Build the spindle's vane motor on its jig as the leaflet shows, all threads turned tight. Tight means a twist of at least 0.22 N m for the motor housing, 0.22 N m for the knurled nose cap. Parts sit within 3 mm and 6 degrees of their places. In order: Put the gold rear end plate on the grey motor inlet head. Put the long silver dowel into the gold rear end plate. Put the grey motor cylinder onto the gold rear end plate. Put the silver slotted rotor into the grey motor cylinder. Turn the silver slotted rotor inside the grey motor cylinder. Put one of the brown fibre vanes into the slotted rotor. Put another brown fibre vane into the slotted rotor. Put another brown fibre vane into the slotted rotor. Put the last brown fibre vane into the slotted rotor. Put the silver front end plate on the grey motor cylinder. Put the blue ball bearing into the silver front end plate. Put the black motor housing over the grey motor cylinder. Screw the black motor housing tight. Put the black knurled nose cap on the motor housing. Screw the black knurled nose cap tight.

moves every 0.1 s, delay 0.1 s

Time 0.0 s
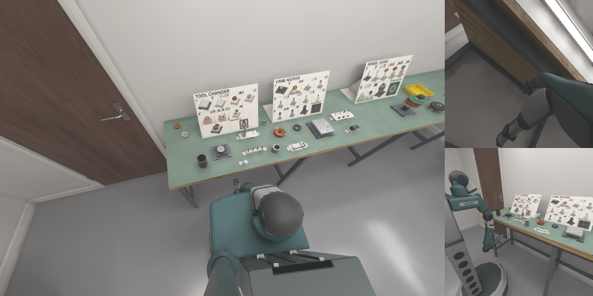C558 R524778341481554582499416555096t515488623i521606624m504606625e534688306

hold
B500500498
B500500492
B500500483
B500500474
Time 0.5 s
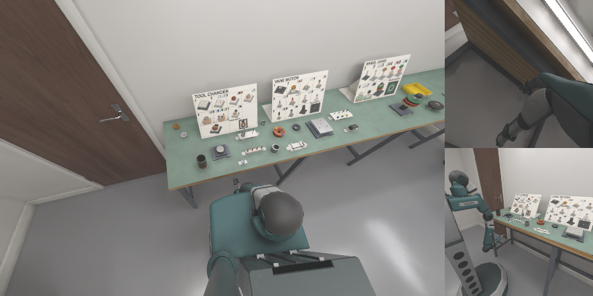C558 R524778341481554582499416555096t515488623i521606624m504606625e534688306

B500500466
B500500458
R501500500 B500500450
B500500443
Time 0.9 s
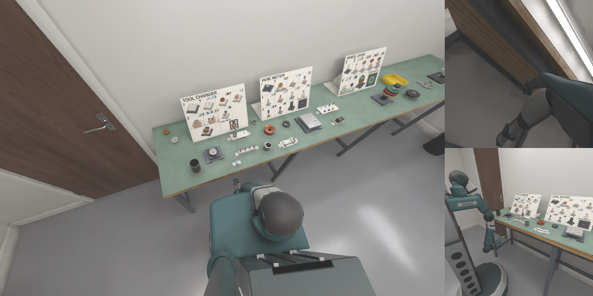C558 R524778341481554582499416555096t515488623i521606624m504606625e534688306

B500500437
R500500500500500500500 B500500431
B500500426
B500500422
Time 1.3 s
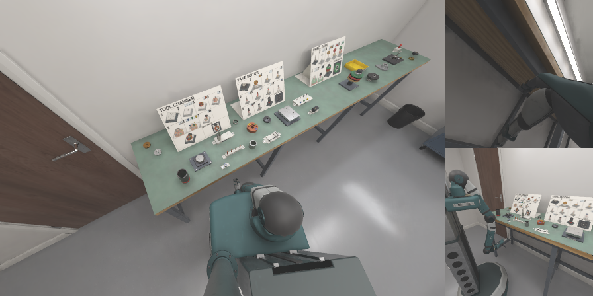C558 R524778341481554582499416555096t515488623i521606624m504606625e533688306

B500500419
R501500500 B500500416
B500500415
B500500414
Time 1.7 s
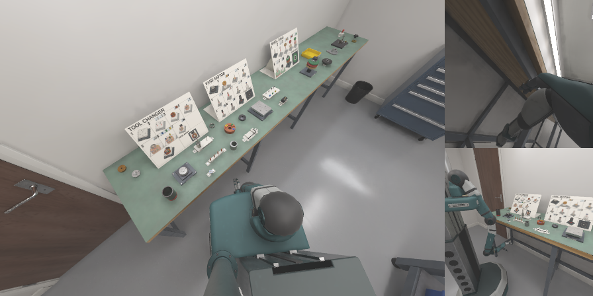C558 R524778341481554582499416555096t515488623i521606624m504606625e534688306

B500500414
B500500414
B500500417
B500500419
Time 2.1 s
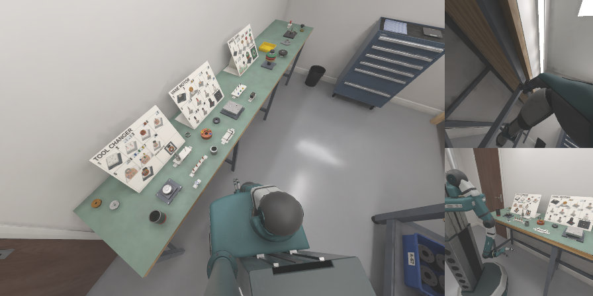C558 R524778341481554582499416555096t515488623i521606624m504606625e533688306

B500500423
B500500427
B500500432
R500500500 B500500438
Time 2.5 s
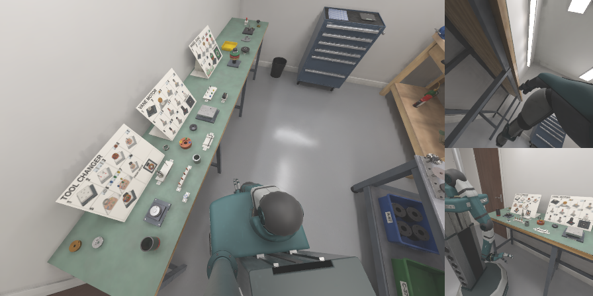C558 R524778341481554582499416555096t515488623i521606624m504606625e534688306

B500500445
B500500452
B500500460
B500500468
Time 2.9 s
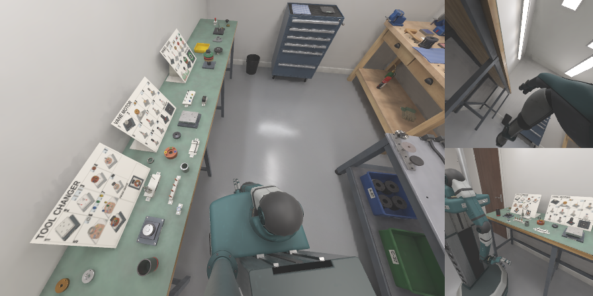C558 R524778341481554582499416555096t515488623i521606624m504606625e534688306

B500500476
R499500500 B500500484
hold
B493500499
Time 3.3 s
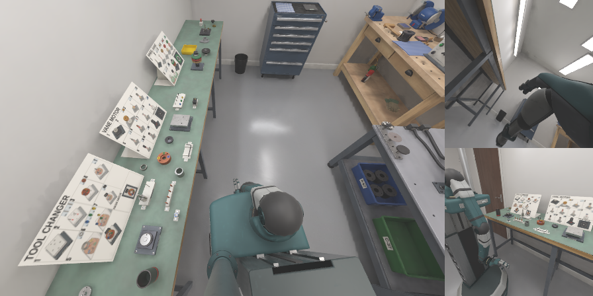C558 R524778341481554582499416555096t515488623i521606624m504606625e534688306

B479500501
B463500501
B451500500
B444500500
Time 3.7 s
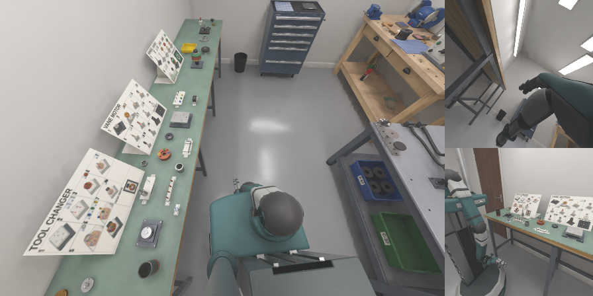C558 R524778340481554582499416555096t515488623i521606624m504606625e534688308

B442500500
B446500501
B455500500
B468500500
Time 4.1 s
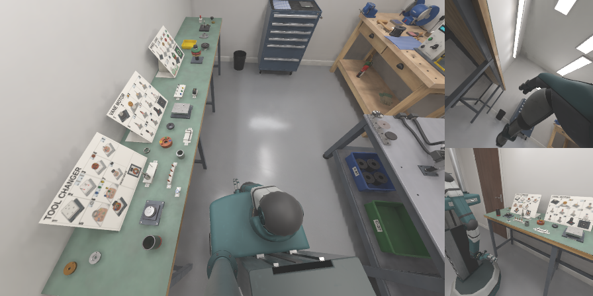C557 R524778341481554582499416555096t515488623i521606624m504606625e534688309

B484500500
B496500504
B501500511
B501500521
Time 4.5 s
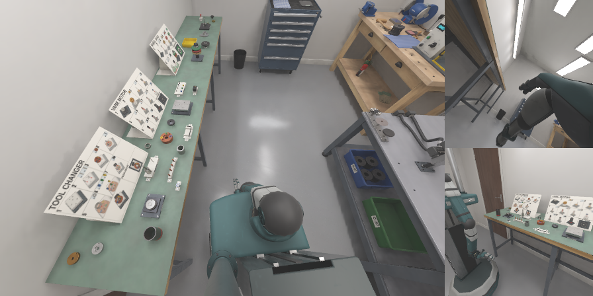C558 R524778340481554582499416555096t515488623i521606624m504606625e534688305

B500500530
R500499499500500500500 B500500540
R499500500 B500500548
R499500500 B500500556
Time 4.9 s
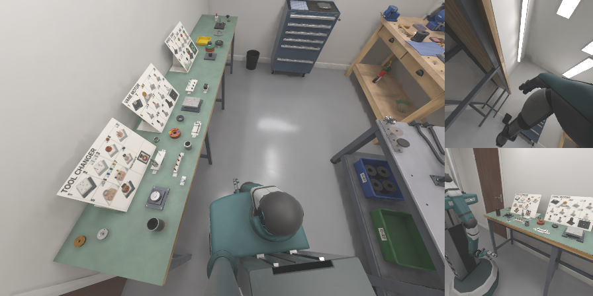C558 R524778340481554582499416555096t515488623i521606624m504606625e535688306

B500500562
R500500500500500500500 B500500569
R500500500 B500500574
B500500578
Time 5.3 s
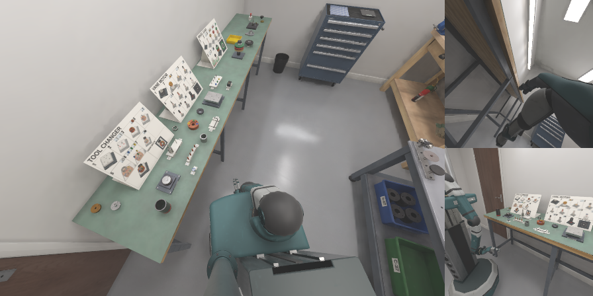C558 R524778340481554582499416555096t515488623i521606624m504606625e534688306

B500500581
B500500584
B500500585
B500500585
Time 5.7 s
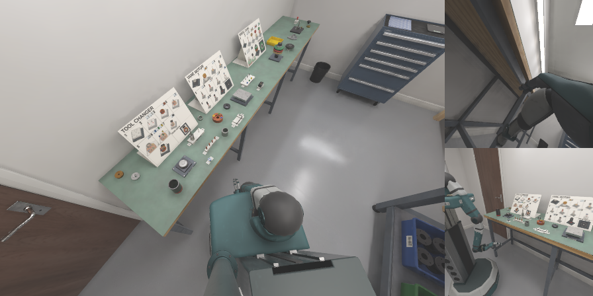C558 R524778340481554582499416555096t515488623i521606624m504606625e534688306

B500500584
B500500581
B500500578
B500500574
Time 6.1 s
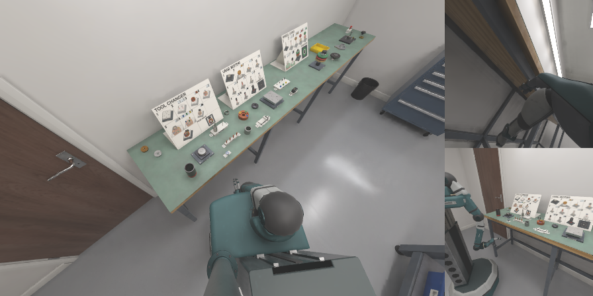C558 R524778340481554582499416555096t515488623i521606624m504606625e534688306

B500500568
B500500562
B500500555
B500500547
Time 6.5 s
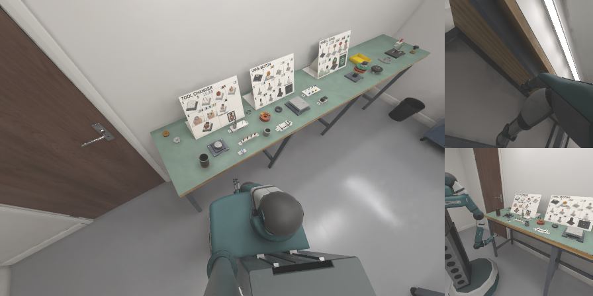C558 R524778340481554582499416555096t515488623i521606624m504606625e535688306

B500500538
B500500529
B500500520
B500500510
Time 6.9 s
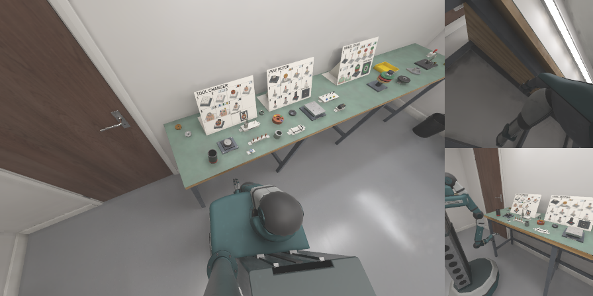C558 R524778340481554582499416555096t515488623i521606624m504606625e534688306

R501500500
hold
hold
R503500500500501500500
R516502503499507500500
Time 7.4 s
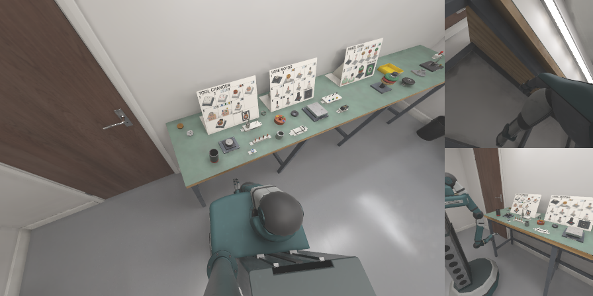C558 R524778340481554582499416555096t515488623i521606624m504606625e534688306

R531504505498513500500
R539503505498516500500
R540501503499517500500
R541500501499517500500
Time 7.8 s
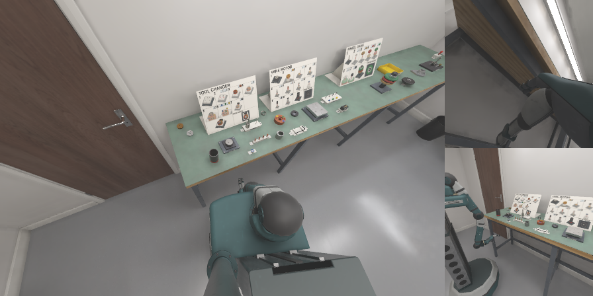C558 R534779342493556583508418556096t515488623i521606624m504606625e539688306

R542500499499517500500
R542501498499517500500
R542501496498517500500
R542500494497517500500
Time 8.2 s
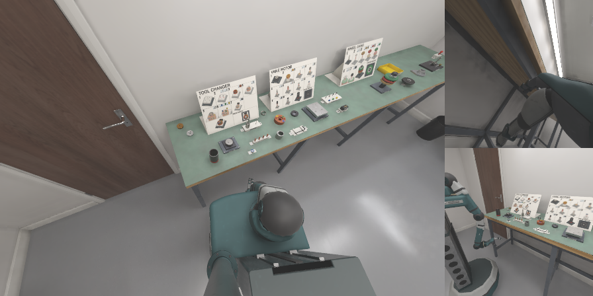C558 R554779341515557581523419553096t515488623i521606624m504606625e550687306

R543500492497518500500
R543500490496518501500
R543500489496518502500
R543500487495517503500
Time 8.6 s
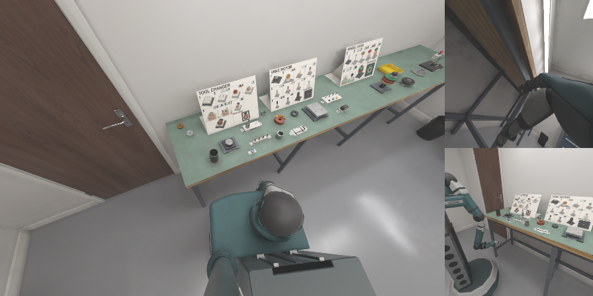C558 R571780338532561572536422550096t515488623i521606624m504606625e561685307

R500500500500500500500
hold
hold
hold
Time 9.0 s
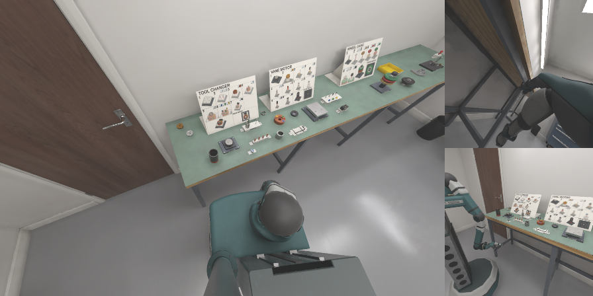C558 R574780337534562571538422550096t515488623i521606624m504606625e562685306

hold
hold
R500500501
hold
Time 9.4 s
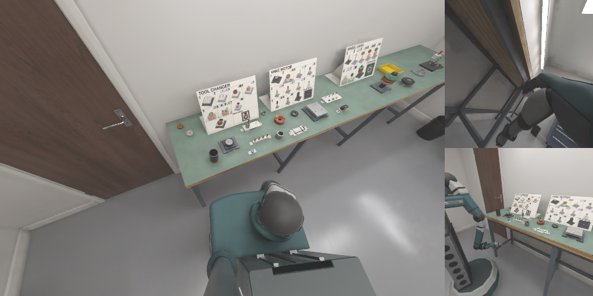C558 R574780337534562571538422550096t515488623i521606624m504606625e561685307

R501500502
hold
hold
hold
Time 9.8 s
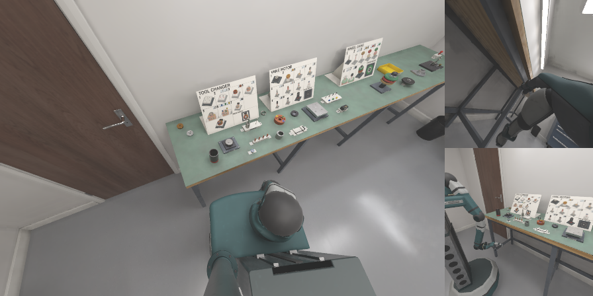C558 R574780337534562571538422550096t515488623i521606624m504606625e561685307

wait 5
R504497502493501504500
R509495505488502507500
R519502514489503507500
R528511522493505505500
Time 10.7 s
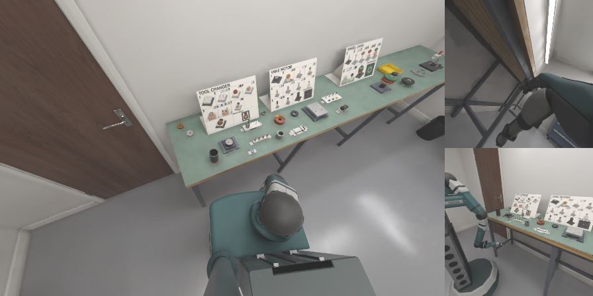C558 R576779339531571563544430557096t515488623i521606624m504606625e566680313

R500500500500500500500
hold
hold
hold
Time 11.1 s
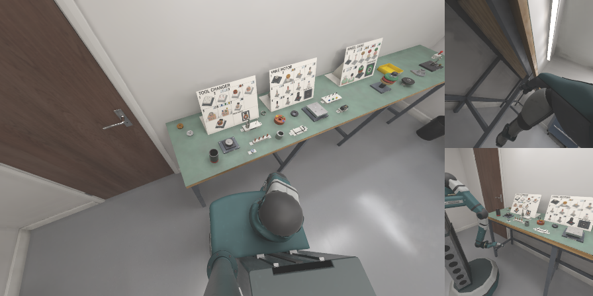C558 R578780340531572562545432557096t515488623i521606624m504606625e568678315

hold
hold
R499499499
Re502501503
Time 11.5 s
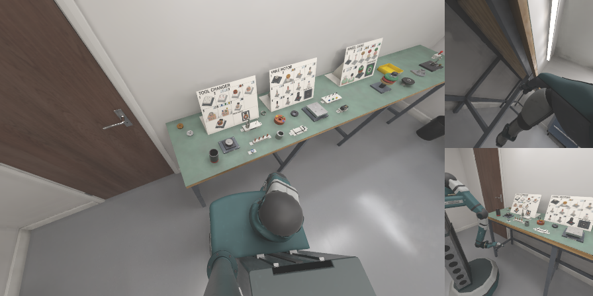C558 R578780340531572562545432557096t515488623i521606624m504606625e568678315

R500500500
hold
hold
hold
hold
